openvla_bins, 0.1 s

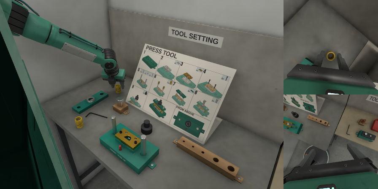R 284 143 244, 7 52 85, 99 8 -13, 110. L -128 -46 980, 9 53 84, 98 11 -18, 44. Base. Camera 555, 0 -83 -56

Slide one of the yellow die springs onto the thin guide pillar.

128 128 128 128 128 128 255 128 128 128 128 128 128 103 128 128 128
